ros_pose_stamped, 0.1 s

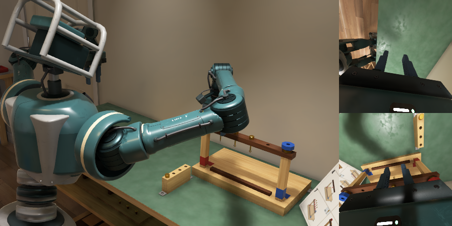R 493 -254 255, 0 -2 -100, 0 100 -2, 31. L 400 331 334, -1 1 -100, 100 -2 -1, 39. Base. Camera -477 -886 764, 70 62 -36, 67 -74 2
right_pose: {position: {x: 0.4927, y: -0.2539, z: 0.2548}, orientation: {x: 0.001, y: 1.000, z: -0.008, w: 0.002}}
right_gripper: {position: 0.0314}
left_pose: {position: {x: 0.4002, y: 0.3306, z: 0.3344}, orientation: {x: -0.715, y: -0.699, z: 0.000, w: 0.005}}
left_gripper: {position: 0.0394}
base: {forward: 0.0000, left: 0.0000, turn_left: 0.000}

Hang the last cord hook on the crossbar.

right_pose: {position: {x: 0.4503, y: -0.2067, z: 0.2398}, orientation: {x: 0.001, y: 1.000, z: -0.005, w: -0.001}}
left_pose: {position: {x: 0.4003, y: 0.3305, z: 0.3345}, orientation: {x: -0.715, y: -0.699, z: -0.001, w: 0.005}}
base: {forward: -0.0001, left: 0.0002, turn_left: 0.000}
